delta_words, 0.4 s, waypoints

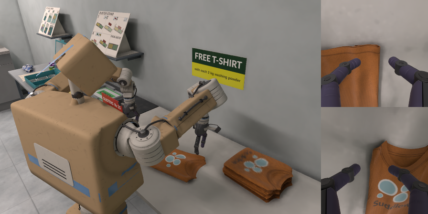R 157 713 987, -4 100 -1, -49 -3 -87, 49, tips 0 -33 146, 0 33 147. L -195 713 1231, 1 100 -4, 57 3 82, 49, tips 0 33 146, 0 -32 147. Base. Camera 1579, -2 44 90, 100 5 0

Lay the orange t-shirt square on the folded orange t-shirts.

R left 52 up 46 away 20 tipaway 11 ccw 25 tipright 2t500499500i500500500 L left 1 up 42 away 4 tipaway 4 cw 9 close 1t500501500i500499499 B500500500
